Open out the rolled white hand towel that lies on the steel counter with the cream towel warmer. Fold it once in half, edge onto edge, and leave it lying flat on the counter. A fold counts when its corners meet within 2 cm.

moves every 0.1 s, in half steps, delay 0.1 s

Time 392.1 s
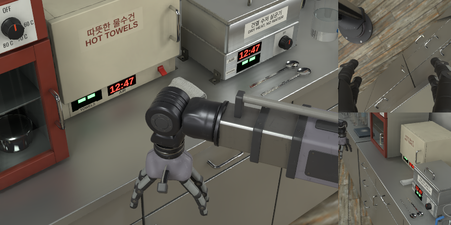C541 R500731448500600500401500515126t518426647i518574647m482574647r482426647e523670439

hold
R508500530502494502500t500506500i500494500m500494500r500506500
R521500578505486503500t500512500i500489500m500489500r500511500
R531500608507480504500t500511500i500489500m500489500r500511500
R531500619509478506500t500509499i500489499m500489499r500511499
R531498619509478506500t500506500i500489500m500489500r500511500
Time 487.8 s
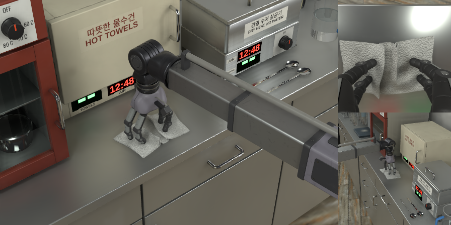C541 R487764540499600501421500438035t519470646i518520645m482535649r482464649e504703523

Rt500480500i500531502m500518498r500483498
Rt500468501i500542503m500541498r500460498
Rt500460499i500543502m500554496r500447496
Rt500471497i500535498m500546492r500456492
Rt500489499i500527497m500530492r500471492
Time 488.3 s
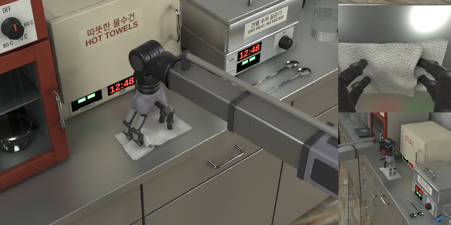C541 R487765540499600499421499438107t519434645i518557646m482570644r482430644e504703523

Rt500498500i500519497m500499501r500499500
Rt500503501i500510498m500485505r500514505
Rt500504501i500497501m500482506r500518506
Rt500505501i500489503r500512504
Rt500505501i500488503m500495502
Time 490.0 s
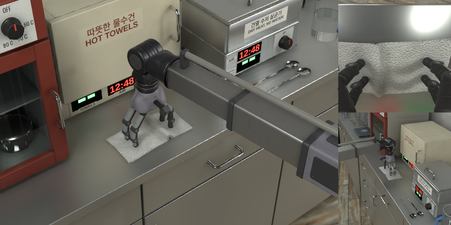C541 R486764540500600500421500438107t519438647i518561647m482561647r482439647e504702523

hold
R502500500498500502500
R502500502494500507500
R502500502492500511500
hold
hold
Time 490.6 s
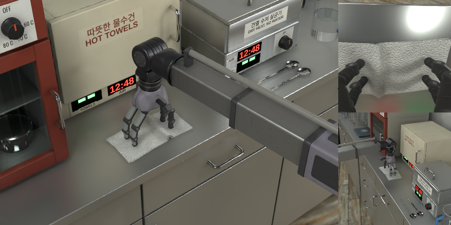C541 R486763540495600496421494438108t519438647i518562647m482561647r482438647e507702525

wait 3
R500502500
hold
R500502500
hold
Rr500501500
hold
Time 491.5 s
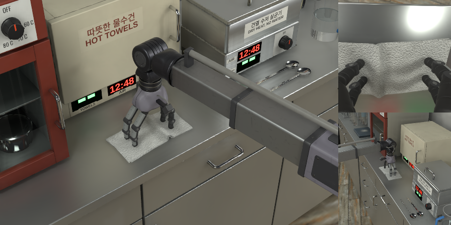C541 R486764540496600497421495438108t519438647i518562647m482561647r482438646e506702525

hold
R504502503
R507502506
R511500508t500499500
R512500511
R510500510
R509500508
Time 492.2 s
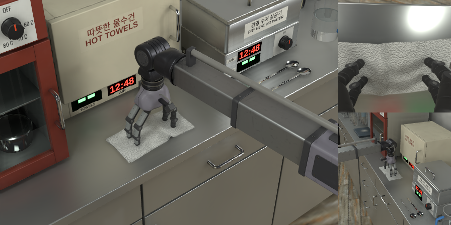C541 R489764542496600497421495438108t519438647i518562647m482561647r482439646e508702526

R505502505r500499500
hold
hold
hold
R502498498514500511500t499500500
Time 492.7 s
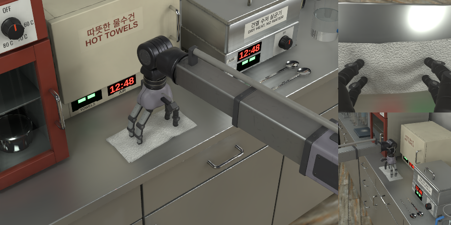C541 R490764543496600497421495438109t519438647i518562647m482561647r482438646e509703527

R503494496530500521500
R504488493536500524500t499501500
R506482493538502524500t500501500
R508472489538502524500
R512464482537502526500t501500500
